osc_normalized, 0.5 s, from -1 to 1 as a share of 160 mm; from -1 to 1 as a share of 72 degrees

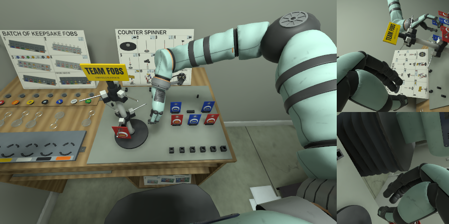R 393 -9 156, 2 41 -91, -99 14 4, 14, tips 13 26 104, 19 52 105, 5 53 105. L 332 366 311, 56 -20 -80, -30 85 -43, 14, tips 12 -26 105, 20 -53 106, 6 -53 105. Base. Head -10 48. Camera 110 -12 552, 60 -12 -79, -18 -98 2

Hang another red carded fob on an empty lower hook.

[0.233, -0.401, -0.174, -0.441, 0.096, -0.040, 0.65, 0.000, 0.000, 0.000, 0.000, 0.000, 0.000, 0.000, 0.000, 0.000, 0.000, 0.000, 0.000, 0.000, 0.000, 0.000, 0.64, 0.000, 0.000, 0.000, 0.000, 0.000, 0.000, 0.000, 0.000, 0.000, 0.000, 0.000, 0.000, 0.000, 0.000]
